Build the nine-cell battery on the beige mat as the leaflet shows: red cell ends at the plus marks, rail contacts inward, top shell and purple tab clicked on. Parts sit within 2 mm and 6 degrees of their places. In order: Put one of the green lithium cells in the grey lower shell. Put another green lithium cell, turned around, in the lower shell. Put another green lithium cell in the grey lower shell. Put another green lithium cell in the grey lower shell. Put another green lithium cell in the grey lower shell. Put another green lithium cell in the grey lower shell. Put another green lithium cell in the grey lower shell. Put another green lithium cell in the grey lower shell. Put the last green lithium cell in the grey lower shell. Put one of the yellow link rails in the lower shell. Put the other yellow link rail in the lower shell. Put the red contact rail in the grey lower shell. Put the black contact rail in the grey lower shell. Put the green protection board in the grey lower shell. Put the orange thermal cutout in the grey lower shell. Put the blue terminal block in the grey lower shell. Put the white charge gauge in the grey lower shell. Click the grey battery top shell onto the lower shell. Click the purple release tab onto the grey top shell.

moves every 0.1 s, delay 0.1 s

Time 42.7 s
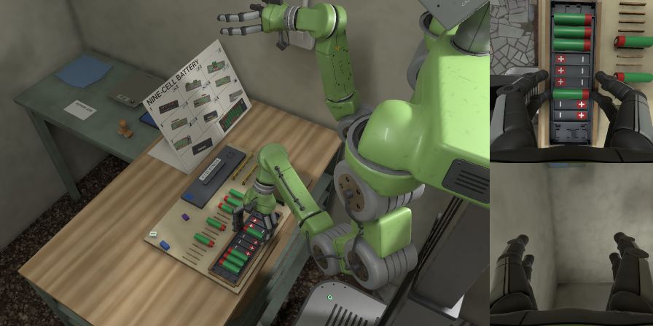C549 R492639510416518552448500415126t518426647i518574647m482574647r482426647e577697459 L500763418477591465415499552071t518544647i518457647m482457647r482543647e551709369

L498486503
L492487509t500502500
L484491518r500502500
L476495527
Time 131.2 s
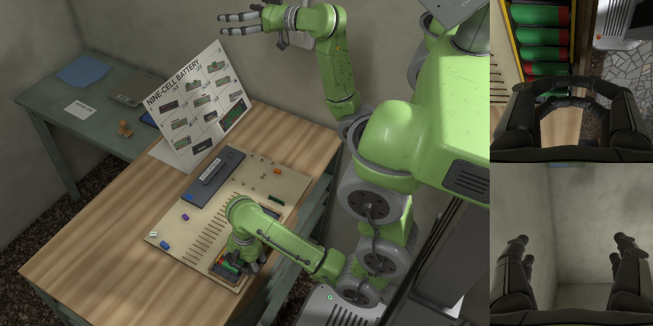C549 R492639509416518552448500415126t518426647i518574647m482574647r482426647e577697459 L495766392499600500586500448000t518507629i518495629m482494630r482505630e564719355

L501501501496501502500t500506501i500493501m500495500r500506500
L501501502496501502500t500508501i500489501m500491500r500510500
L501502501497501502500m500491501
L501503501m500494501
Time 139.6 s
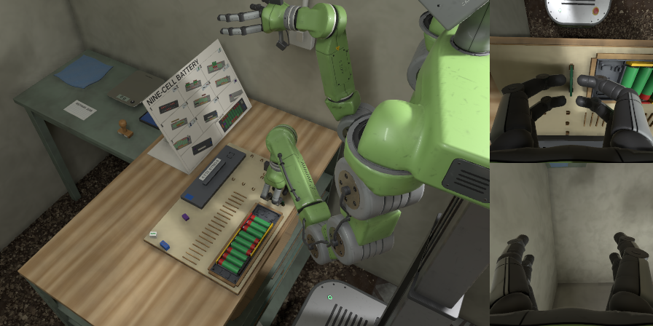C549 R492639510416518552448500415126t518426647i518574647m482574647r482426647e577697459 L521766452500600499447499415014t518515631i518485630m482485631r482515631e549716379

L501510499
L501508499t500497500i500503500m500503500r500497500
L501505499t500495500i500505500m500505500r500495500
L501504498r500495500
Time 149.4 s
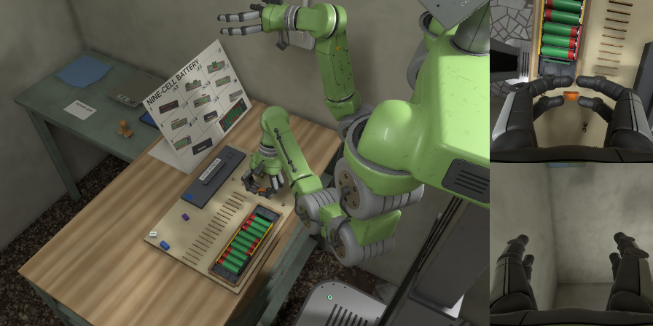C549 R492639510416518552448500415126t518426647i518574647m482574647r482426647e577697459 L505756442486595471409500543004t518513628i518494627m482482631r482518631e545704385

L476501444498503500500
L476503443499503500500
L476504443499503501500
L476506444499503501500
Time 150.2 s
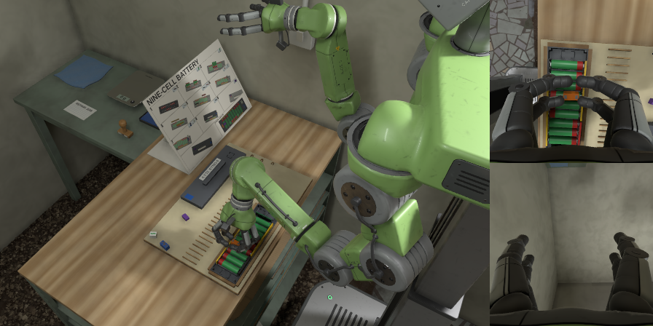C549 R492639509416518552448500415126t518426647i518574647m482574647r482426647e577697459 L484758396483594471413500550004t518513628i518494627m482482631r482518631e555709360

L486509466
L492512478
L496514488
L499513495500501500500
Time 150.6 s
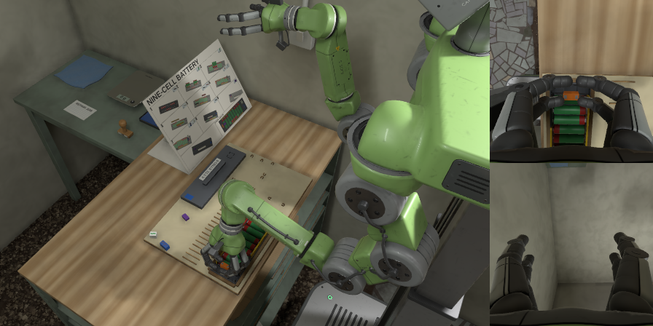C549 R492639509416518552448500415126t518426647i518574647m482574647r482426647e577697459 L479763384482594471415500552004t518513628i518494627m482482631r482518631e557710359

L501509498
hold
L501502500
hold
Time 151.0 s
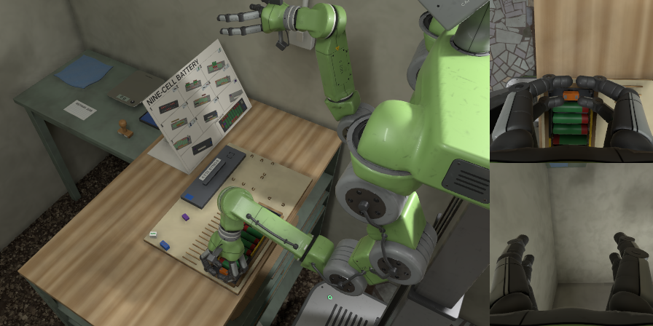C549 R492639509416518552448500415126t518426647i518574647m482574647r482426647e577697459 L479765384482594471415500553004t518513628i518494627m482482631r482518631e557711358

hold
hold
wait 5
L502501499501500500500
L502502500503500499500
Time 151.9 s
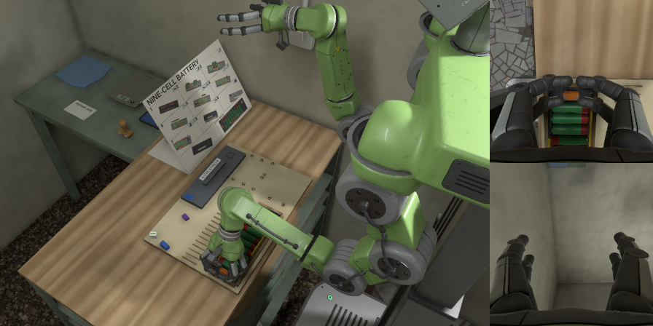C549 R492639509416518552448500415126t518426647i518574647m482574647r482426647e577697459 L479766384482594472415500553004t518513628i518494627m482482631r482518631e557711358

L502504500
L501505499
L501505499
L501504499
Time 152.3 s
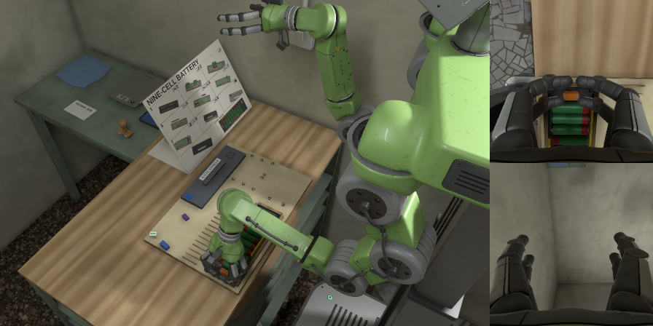C549 R492639509416518552448500415126t518426647i518574647m482574647r482426647e577697459 L479767384483595474415499553004t518513628i518494627m482482631r482518631e557711358

L501503500t500502501i500496501m500506497r500494497
L501503499t500506502i500490503m500501499r500500499
L502502499t500508503i500485504m500497500r500504500
Lt500507502m500496500r500505500
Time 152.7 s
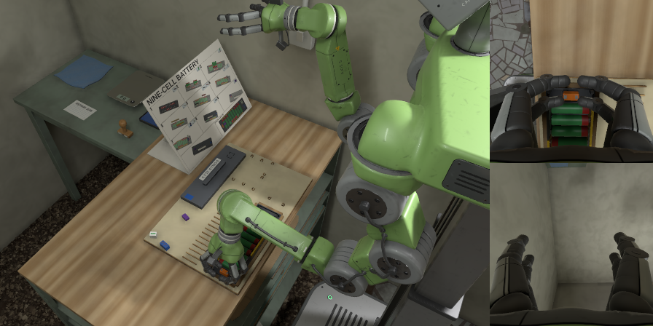C549 R492639509416518552448500415126t518426647i518574647m482574647r482426647e577697459 L479768384483595474415499553016t518518630i518486629m482482630r482518630e557711358

hold
Lr500502500
hold
L501497499i500499500
L501492499
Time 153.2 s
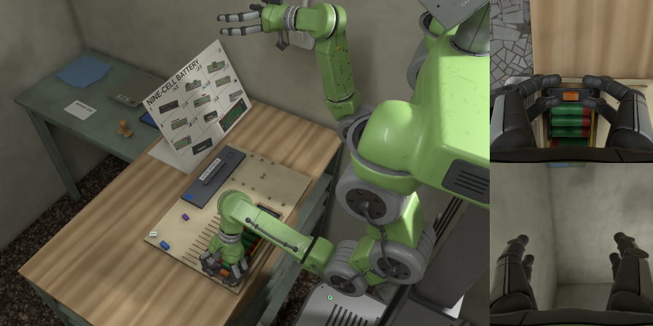C549 R492639509416518552448500415126t518426647i518574647m482574647r482426647e577697459 L479768384483595474415499553028t518522631i518479631m482478631r482522631e557711358

L501482499
L501471500
L502461500
L501456499
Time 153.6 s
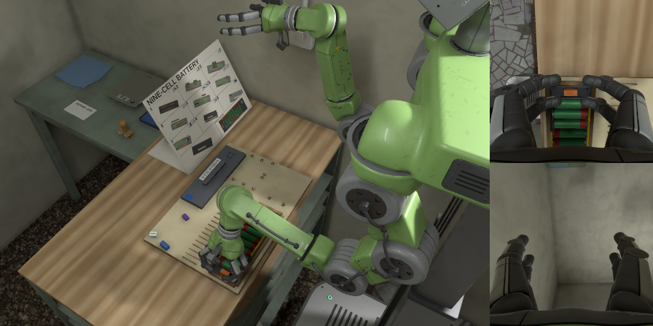C549 R492639509416518552448500415126t518426647i518574647m482574647r482426647e577697459 L479758384483595474415499553028t518522631i518478631m482478631r482522631e557708359

L502459499
L501466499
L501477500
L501488499
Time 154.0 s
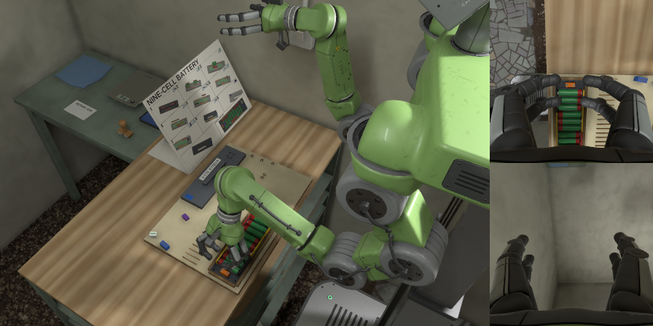C549 R492639509416518552448500415126t518426647i518574647m482574647r482426647e577697459 L479742384483595474415499553028t518522631i518478631m482478631r482522631e555703360

L502496499
hold
hold
hold
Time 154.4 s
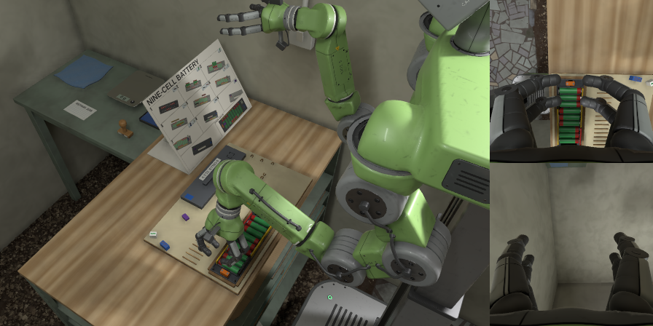C549 R492639509416518552448500415126t518426647i518574647m482574647r482426647e577697459 L479740384483595474415499553028t518522631i518478631m482478631r482522631e555702360

R502502499 L501502499
R502508499e495508503 L501508499e489508507
R502516499e495516503 L502517499e490517506
R501524499e496522503 L502524499e490523506
R501528499e498525501 L501528499e491525506
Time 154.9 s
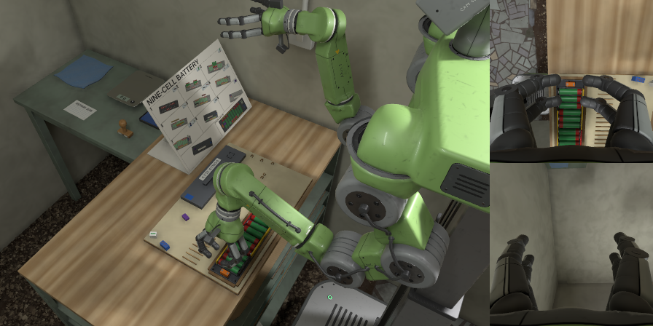C549 R492643509416518552447500415126t518426647i518574647m482574647r482426647e578702459 L479745384483595474415499553028t518522631i518478631m482478631r482522631e555708360

R501527499e497525502 L501527499e490525506
R502524499e496524503 L502525499e490525506
R502523499e495523503 L502524499e490524506
R502523499e495523503 L502524499e490524506
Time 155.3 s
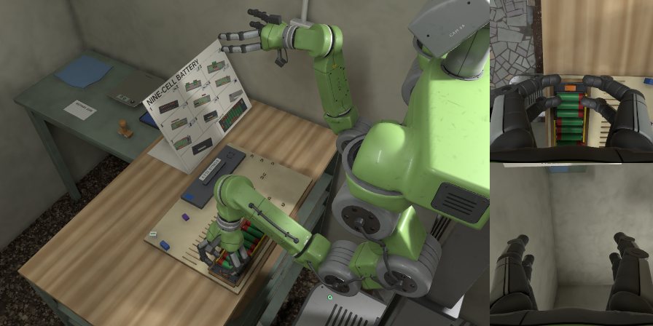C549 R492655509416518552448500415126t518426647i518574647m482574647r482426647e578713459 L479756384483595474415499553028t518522631i518478631m482478631r482522631e555718360

R501520499e493521504 L501520499e490522506
R501514499e491516505 L501514500e489517507
hold
hold
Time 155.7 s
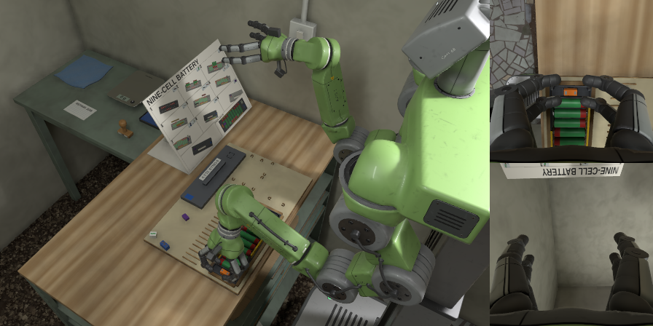C549 R492662509416517552448500415126t518426647i518574647m482574647r482426647e577719460 L479763384483595474415499553028t518522631i518478631m482478631r482522631e554725360

hold
hold
hold
L499501500501500499500t500504500i500496500m500496500r500504500
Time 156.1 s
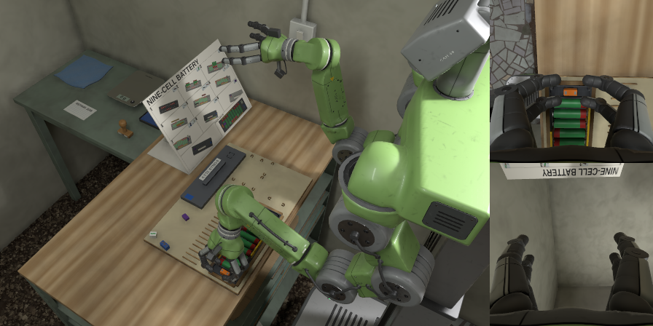C549 R492661509416518552448500415126t518426647i518574647m482574647r482426647e577719459 L479763384483595474415499553028t518522631i518478631m482478631r482522631e554725360

L495500503502500498500
L487497509505501496500
L478495516509503493500
L468495522512504491500
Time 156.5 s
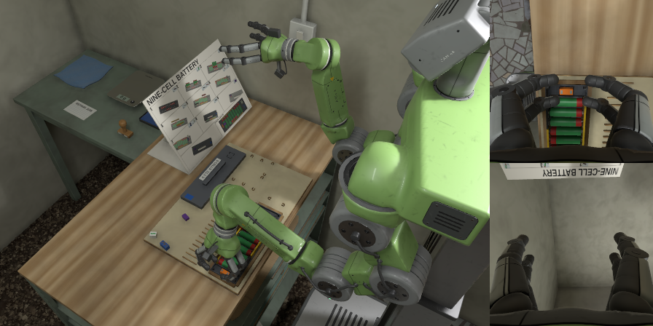C549 R492661509416518552448500415126t518426647i518574647m482574647r482426647e577719460 L475762387487597479416501553036t518526631i518474631m482474631r482526631e547723364

L461495526514504489500
L458496528516505488500
L457497529518505488500
L457500529518505489500
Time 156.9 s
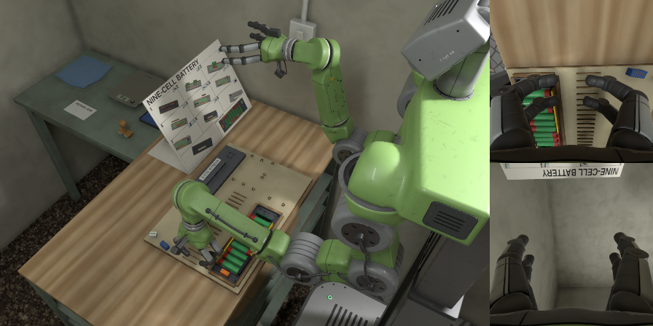C549 R492662510416518552448500415126t518426647i518574647m482574647r482426647e577719460 L458761399504600499420504559036t518526631i518474631m482474631r482526631e524717371

L460502527517505490500
L466502523515504492500
L474502518513503494500
L485502511509501497500
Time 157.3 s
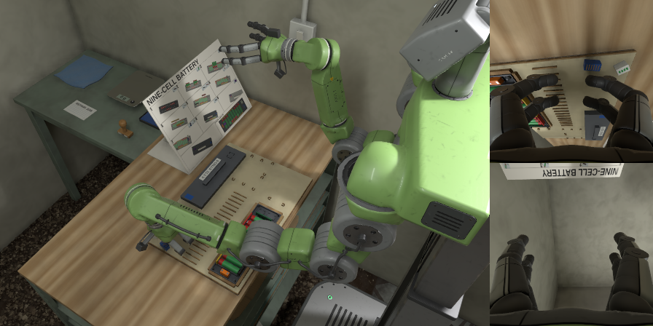C549 R492662509416518552448500415126t518426647i518574647m482574647r482426647e577719459 L442761411520596520424503565036t518526631i518474631m482474631r482526631e504711375

L494501506505500499500
L500501502
hold
hold
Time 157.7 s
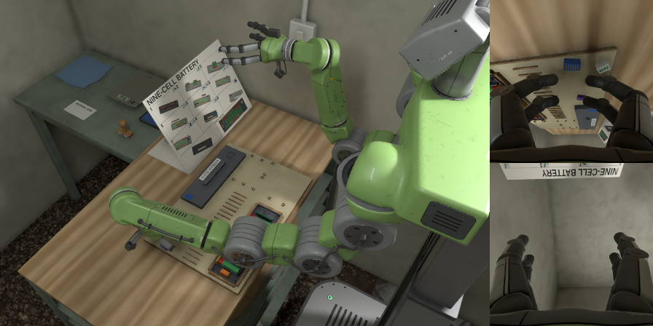C549 R492661509416518552448500415126t518426647i518574647m482574647r482426647e577719459 L438762414523594526425500566036t518526631i518474631m482474631r482526631e501710375

hold
L502503499500501500500
L502506499
L503510498
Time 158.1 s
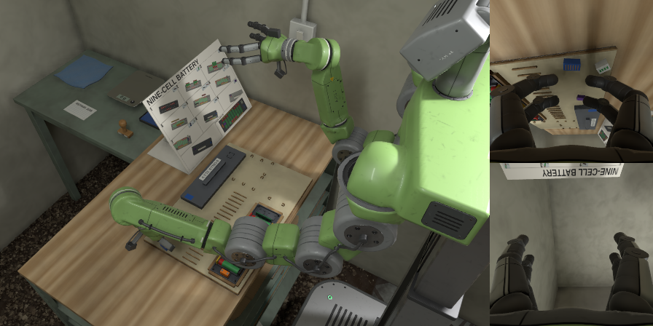C549 R492662509416518552448500415126t518426647i518574647m482574647r482426647e577719459 L438763414523594526425500566036t518526631i518474631m482474631r482526631e501711375

L504511498
L503510499
L503508499t500495500i500503500m500503500r500497500
L503506499t500493500i500509500m500508500r500492500
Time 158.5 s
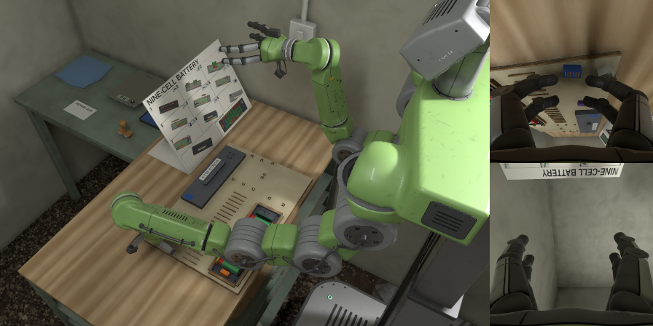C549 R492661509416518552448500415126t518426647i518574647m482574647r482426647e577719459 L438767414523594525425500566036t518526631i518474631m482474631r482526631e501712375

L503503499i500511500m500511500r500489500
L502501499500501501500i500506500m500505500r500495500
Li500505500m500505500r500495500
L503500498t500502499i500503498m500501499r500499499
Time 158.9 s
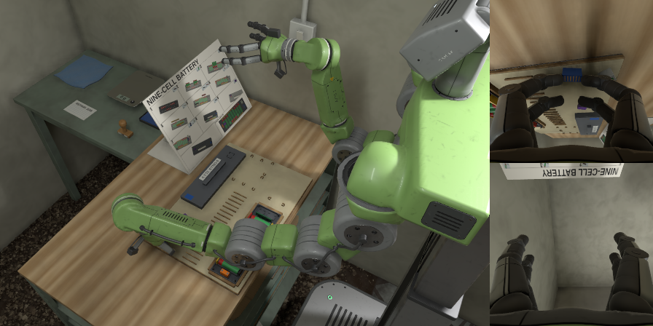C549 R492661509416518552448500415126t518426647i518574647m482574647r482426647e577719459 L438769414523594525426500567023t518520631i518482631m482482631r482518631e501713375

Lt500500498i500506497m500504498r500496498
Li500505497
L503496499t500494498i500506498m500506498r500494498
L503492499t500495499m500504499r500496499
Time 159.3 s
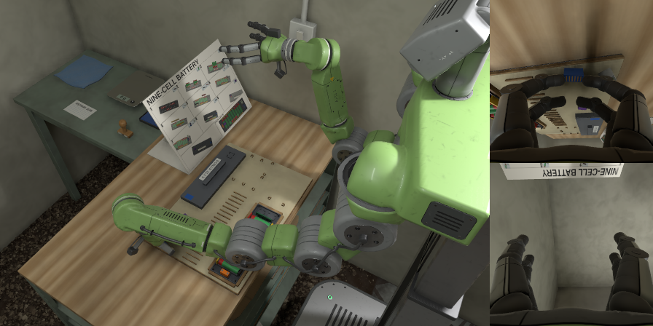C549 R492662509416518552448500415126t518426647i518574647m482574647r482426647e577719459 L438769414523594525426500567022t518522630i518484630m482486629r482514629e501713375

L503487499i500505499m500501500r500499500
L504484499
L505483501
L508485504500499500500
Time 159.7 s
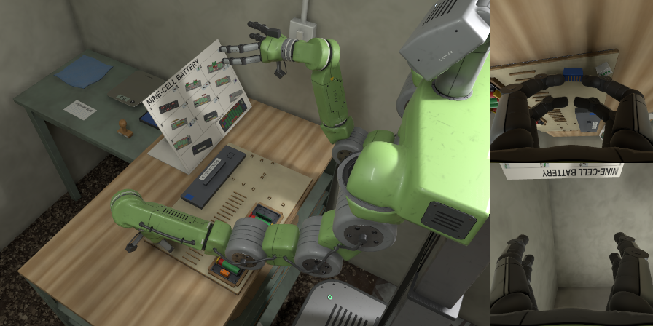C549 R492661509416518552448500415126t518426647i518574647m482574647r482426647e577719459 L439763414522594526426499567022t518521631i518483632m482488629r482512629e501711375

L515489511
L523492518500498499500
L533493524500497499500
L542493528500497500500
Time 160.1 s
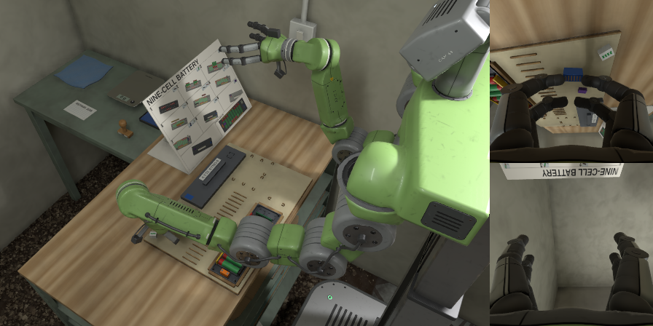C549 R492662509416518552447500415126t518426647i518574647m482574647r482426647e577719459 L445759420522594526424500565022t518521631i518483632m482488629r482512629e507713377

L550495528500497500500
L554496526500497499500i500507497m500501500r500499500
L557498523500496499500t500495498i500508496m500502499r500498499
L560500520500496499500i500509496m500503499r500497499
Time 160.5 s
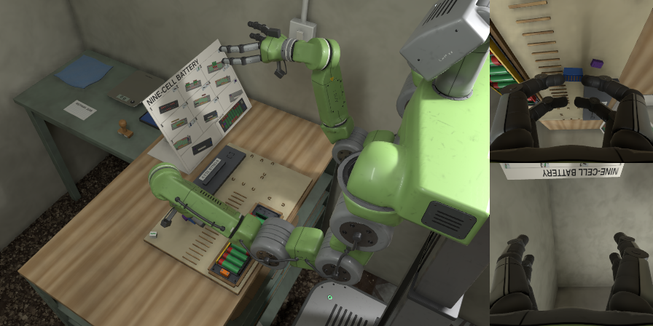C549 R492661509416518552447500415126t518426647i518574647m482574647r482426647e577719459 L465756431520594527421499561022t518521631i518483632m482488629r482512629e523720378

L564503516500497499500t500494497i500509495m500503498r500497498
L567505513500497499500i500510495m500503499r500497499
L569506510501497499500i500509495m500501499r500499499
L569508508501497499500t500495497
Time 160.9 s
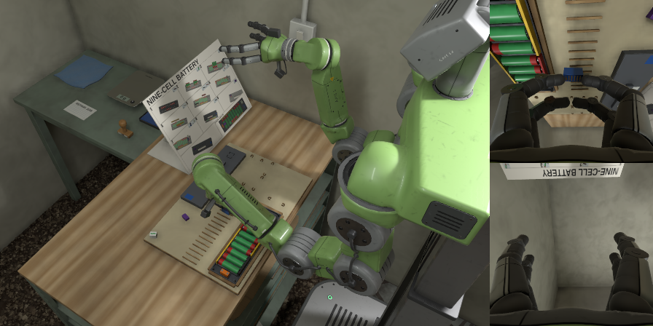C549 R492662509416518552447500415126t518426647i518574647m482574647r482426647e577719459 L491757438518594528417499556022t518521631i518483631m482491627r482509627e540728373

L562509504500497499500i500508496m500499501r500501501
L551509502500498499500t500496498i500507497m500498502r500502502
L534512501i500506497m500497502r500503502
L519515500t500497498
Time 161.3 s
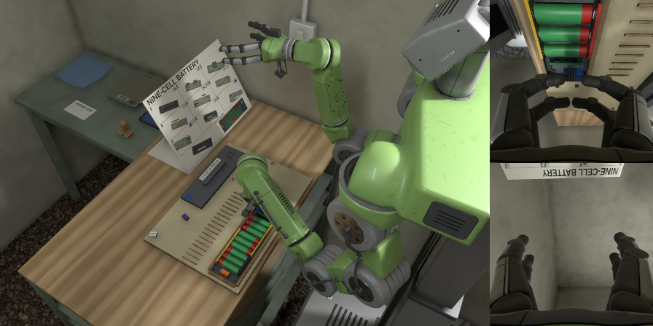C549 R492661509416518552448500415126t518426647i518574647m482574647r482426647e577719459 L515760440517594529415499553022t518521631i518483631m482490628r482510628e551733365

L508513499500500499500i500504498m500497501r500503501
L503509499
L502505499
L501503499
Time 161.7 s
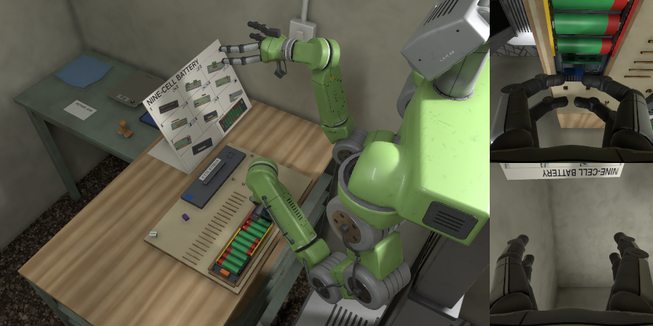C549 R492662510416518552448500415126t518426647i518574647m482574647r482426647e577719459 L518765440518594529415500553022t518521631i518483631m482487629r482513629e553734364

hold
Li500505498m500501500r500499500
hold
hold
hold
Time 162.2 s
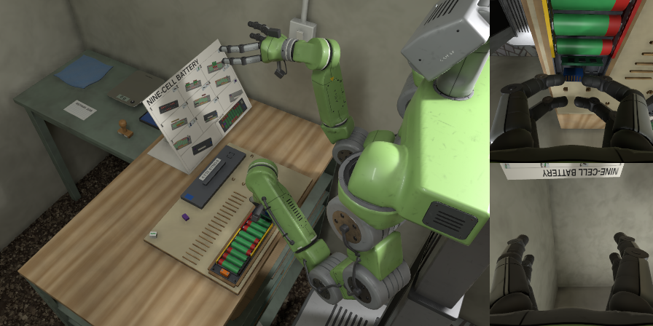C549 R492662509416518552448500415126t518426647i518574647m482574647r482426647e577719459 L518765440518594529415500553022t518521630i518483631m482488629r482512629e553734364

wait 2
L503501499499500499500
L504503499497500499500
L503504499
L501504499
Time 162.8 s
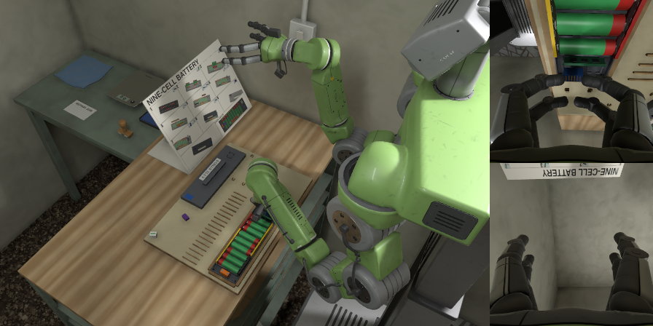C549 R492662509416518552448500415126t518426647i518574647m482574647r482426647e577719459 L519766440519595526415502553022t518521630i518483631m482488629r482512629e552734364

L501505499
L501505499t500498499i500504498
L501504499t500499500i500501500
Lt500501500i500499500m500499500r500501500
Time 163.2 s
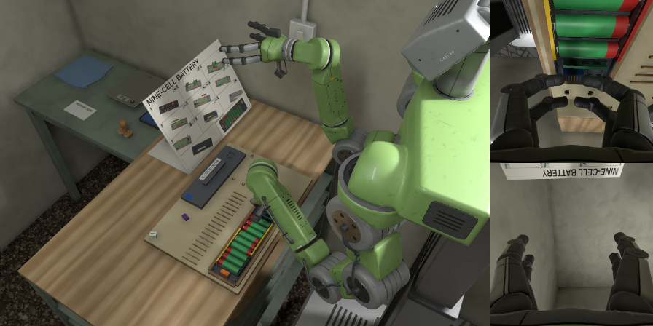C549 R492662509416518552448500415126t518426647i518574647m482574647r482426647e577719459 L518767440519595526415502553022t518521631i518483631m482488629r482512629e552735364

Lt500502500i500498500m500498500r500502500
L501501499t500503500i500497500m500497500r500503500
Lt500505500i500494500m500491501r500509501
Lt500501500i500495499m500491501r500509501
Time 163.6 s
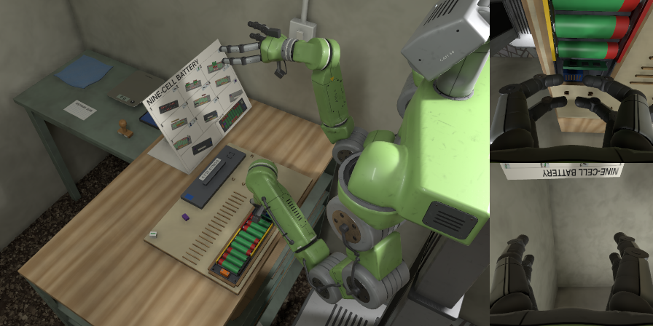C549 R492662510416518552448500415126t518426647i518574647m482574647r482426647e577719459 L518767440519595526415502553028t518524631i518480632m482485629r482515629e552735364

hold
Lt500498500
hold
L501498499
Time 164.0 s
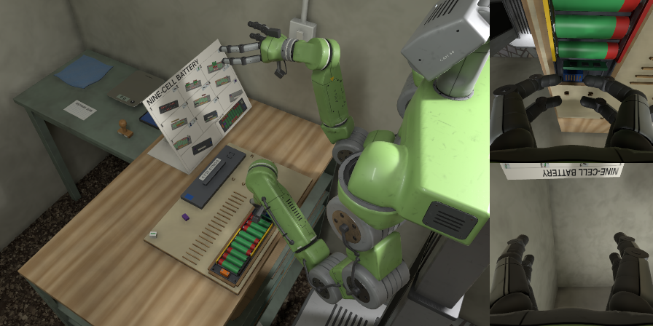C549 R492662509416518552448500415126t518426647i518574647m482574647r482426647e577719459 L518767440519595526415502553031t518523631i518477631m482478630r482522630e552735364

L501494499t500499500i500501500
L497491501499500500500t500499500
L490489504498499500500
L474490511496497500500
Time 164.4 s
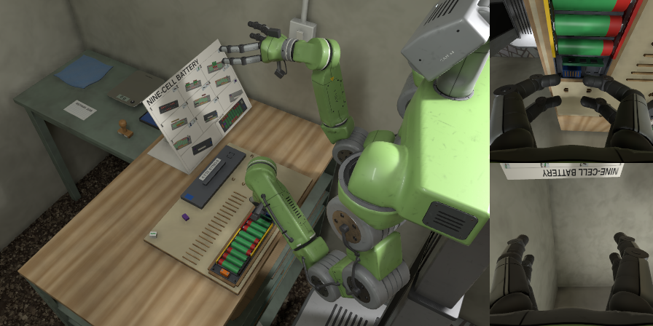C549 R492661509416518552448500415126t518426647i518574647m482574647r482426647e577719459 L516764441518595525415503553029t518522631i518478631m482478630r482522630e550733367

L458493517494496500500
L443493521492495501500
L433492521490493502500
L430491516489492503500
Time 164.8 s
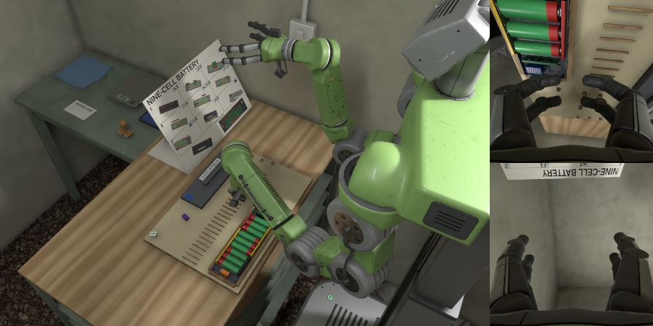C549 R492662510416518552447500415126t518426647i518574647m482574647r482426647e577719459 L494761449517597516411508546029t518522631i518478631m482478630r482522630e534725383

L432492511489492504500
L436493504489492505500
L440494498490492505500
L445495491490492505500
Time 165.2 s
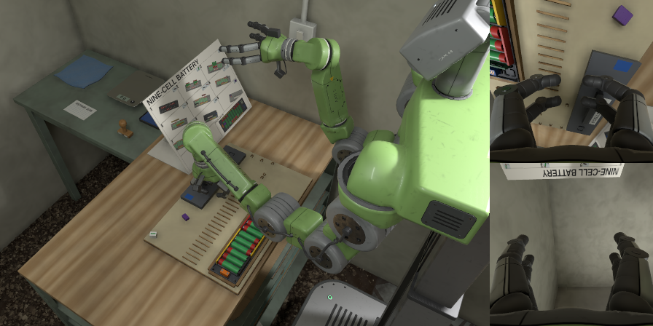C549 R492662510416518552447500415126t518426647i518574647m482574647r482426647e577719459 L466759452512599501406511534029t518522631i518478631m482478630r482522630e516711398

L449497485489492505500
L454499478489492506500
L458500472490492506500
L463502465490492506500
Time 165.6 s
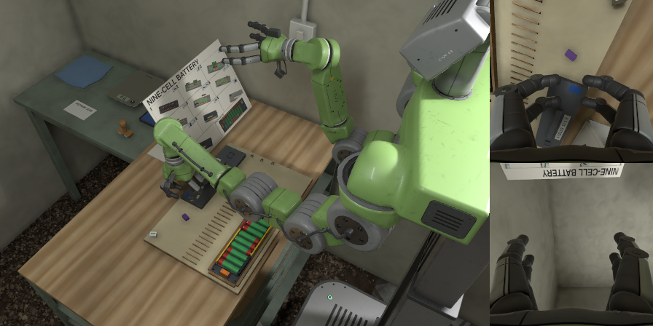C549 R492662510416518552447500415126t518426647i518574647m482574647r482426647e577719459 L445758444507599486403510521029t518522631i518478631m482478630r482522630e503701402

L467503459489492506500
L472505454489492507500
L477505451490493507500
L484506453492494506500
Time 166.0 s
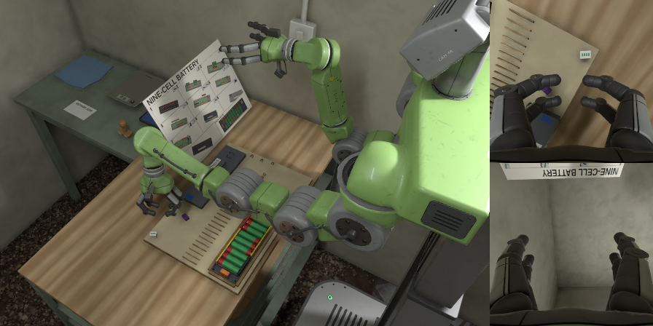C549 R492662509416518552448500415126t518426647i518574647m482574647r482426647e577719459 L430760427502596472400505508029t518522631i518478631m482478630r482522630e496697399

L490505459493496505500
L496503471495497503500
L501501483
L504500492
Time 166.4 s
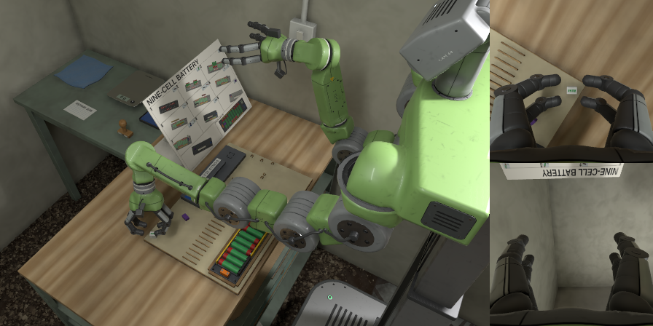C549 R492661509416518552448500415126t518426647i518574647m482574647r482426647e577719459 L426762415500594466400501503029t518522631i518478631m482478630r482522630e495700395

L505499496499500501500
hold
hold
hold
